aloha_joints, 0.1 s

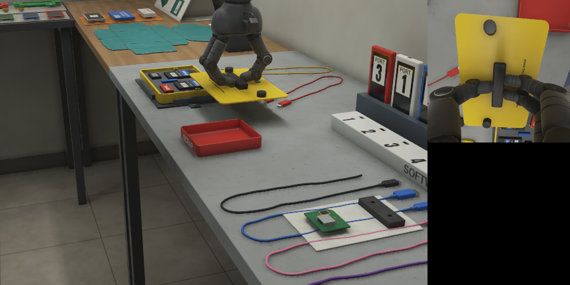R joints 5 122 -15 114 -68 26 -22, 501 -693 915, 0 1 -100, -71 70 1, 16, tips 0 -20 158, 15 18 160, -15 18 160. Torso joints 499. Base. Camera -637 -1195 1278, 83 41 -37, 44 -90 -1
[0.086, 2.128, -0.257, 1.988, -1.189, 0.450, -0.382, 0.10, 0.000, -0.020, 0.158, 0.015, 0.018, 0.160, -0.015, 0.018, 0.160, 0.499, 0.000, 0.000, 0.000]

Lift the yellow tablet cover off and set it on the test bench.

[0.161, 2.140, -0.390, 1.921, -1.188, 0.455, -0.509, 0.01, 0.000, -0.004, 0.149, 0.015, 0.004, 0.153, -0.015, 0.004, 0.153, 0.499, 0.000, 0.000, 0.000]
